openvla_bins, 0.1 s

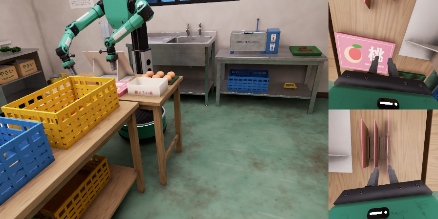R -760 -298 1950, 38 85 36, -16 44 -88, 27. L -410 -332 1878, 7 90 43, 33 -43 84, 27. Base. Camera 1435, -7 -90 -43

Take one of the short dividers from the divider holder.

128 132 128 129 137 131 64 128 128 128 128 128 128 62 128 128 128
